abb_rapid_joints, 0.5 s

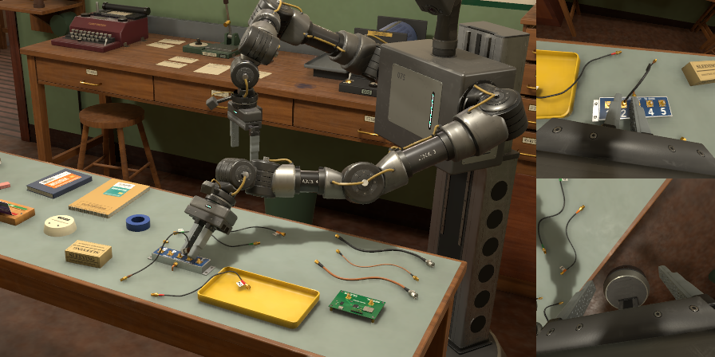R joints 116 11 -110 81 -80 27 158, 576 -124 152, 0 0 -100, 0 -100 0, 110. L joints 62 -10 -33 40 32 -67 23, 832 138 39, 67 29 -68, 40 -92 1, 15. Torso joints 612. Camera 1332 1505 849, -42 -82 -40, -89 45 2
T_ROB_R: MoveAbsJ [115.7,11.1,-109.9,80.8,-79.8,27.2,157.8], vmax, fine, tool0;
T_ROB_R: g_MoveTo 110.0;
T_ROB_L: MoveAbsJ [62.0,-9.9,-33.1,40.3,31.9,-66.7,22.6], vmax, fine, tool0;
T_ROB_L: g_MoveTo 15.3;
Set_torso [612.1];

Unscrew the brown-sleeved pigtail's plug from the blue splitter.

T_ROB_R: MoveAbsJ [115.7,11.0,-109.9,80.8,-79.8,27.2,157.8], vmax, fine, tool0;
T_ROB_L: MoveAbsJ [54.7,-6.7,8.5,55.1,-21.2,-64.6,-4.2], vmax, fine, tool0;
